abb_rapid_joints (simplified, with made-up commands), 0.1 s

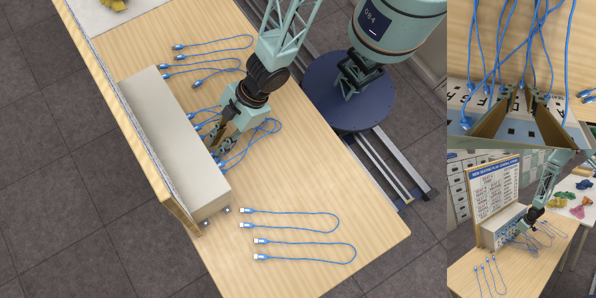R joints -9 50 117 12 -16 -6, 859 116 60, 48 2 -88, -4 100 0, 23. Torso joints 194. Camera 1017 463 1093, -15 -30 -94, -86 51 -2
MoveAbsJ [-9.3,50.1,117.1,12.0,-16.1,-5.5], v10, fine, tool0;
g_MoveTo 22.8;
Set_torso [194.0];

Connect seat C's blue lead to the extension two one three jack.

MoveAbsJ [-9.4,51.7,115.5,13.6,-15.9,-6.7], v150, fine, tool0;
